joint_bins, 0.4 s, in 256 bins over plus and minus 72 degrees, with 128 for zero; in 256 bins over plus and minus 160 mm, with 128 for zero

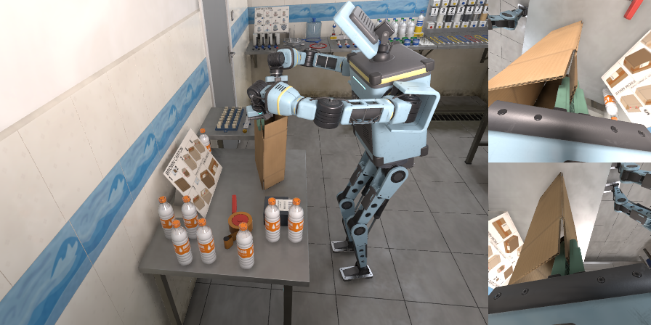R joints 101 51 -77 101 104 -87 -43, 470 -209 367, 3 34 -94, -100 -7 -5, 3. L joints 108 17 -89 59 107 -87 -43, 580 84 359, -4 -27 -96, 100 7 -6, 3. Torso joints 502. Base. Camera 654 1379 1044, 1 -83 -56, -100 3 -7

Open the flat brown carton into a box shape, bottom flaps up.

129 122 124 139 120 137 142 1 128 127 126 133 121 138 132 0 128 128 128 128
